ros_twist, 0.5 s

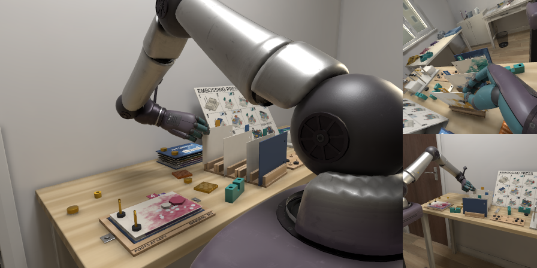R 550 -259 142, 6 -87 -48, -100 -7 -1, 0, tips 15 42 123, 23 53 125, 7 54 124, -10 40 64, -21 39 58. Base. Camera -23 296 298, 71 -67 -21, -69 -72 -3

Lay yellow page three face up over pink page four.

twist: {linear: {x: -0.013, y: 0.004, z: 0.033}, angular: {x: -0.37, y: -0.54, z: -0.26}}
gripper: {position: 0.000}
thumb: {thumb_x: -0.001, thumb_y: -0.014, thumb_z: 0.008}
index: {index_x: 0.002, index_y: 0.006, index_z: 0.004}
middle: {middle_x: 0.001, middle_y: 0.007, middle_z: 0.005}
ring: {ring_x: 0.000, ring_y: 0.000, ring_z: -0.009}
little: {little_x: 0.001, little_y: 0.000, little_z: -0.008}
cmd_vel: {linear: {x: 0.000, y: 0.000}, angular: {z: 0.000}}
